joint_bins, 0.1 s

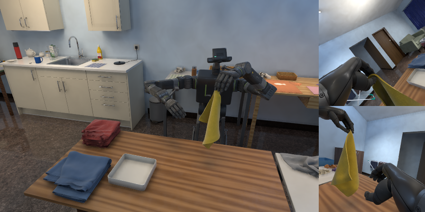R joints 100 60 -84 96 107 -17 15, 634 -176 256, 33 70 -64, 81 14 57, 42, tips 15 18 124, 21 76 125, 4 75 125, -13 76 122, -28 77 109. L joints 111 20 -58 71 64 -51 21, 689 8 454, 56 -37 -74, -62 41 -67, 0, tips 17 -44 123, 20 -58 125, 4 -55 124, -12 -52 122, -28 -54 110. Torso joints 183. Base. Camera 1762 -29 843, -88 -23 -42, -24 97 -2

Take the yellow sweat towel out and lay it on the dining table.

120 126 136 124 140 124 121 111 128 128 128 128 128 128 128 128 128 128 128 128 128 128 128 127 128 130 126 134 130 121 0 128 128 128 128 128 128 128 128 128 128 128 128 128 128 128 128 128 128 128
